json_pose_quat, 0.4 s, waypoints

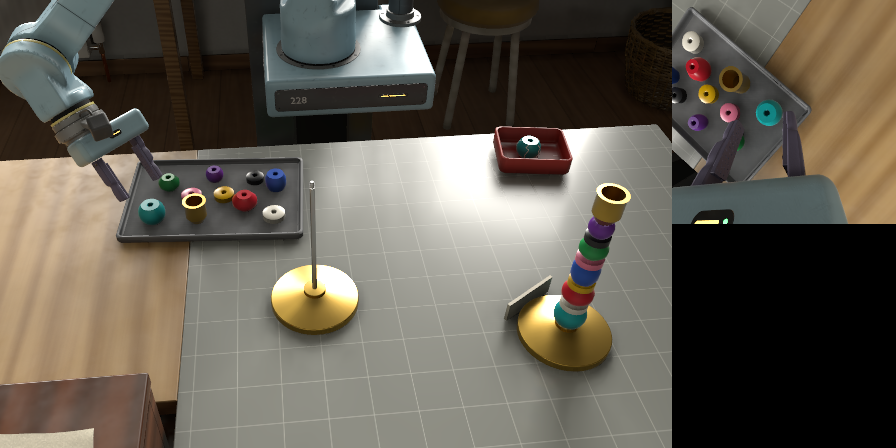R 551 -306 68, 42 45 -79, 73 -68 0, 48. Camera 1293 -91 656, -74 8 -67, 10 100 0
{"arm": {"position": [0.551, -0.306, 0.068], "rotation": [0.130, -0.867, -0.378, -0.298], "gripper": 0.048}}

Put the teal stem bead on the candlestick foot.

{"arm": {"position": [0.556, -0.293, 0.022], "rotation": [0.133, -0.866, -0.377, -0.300]}}
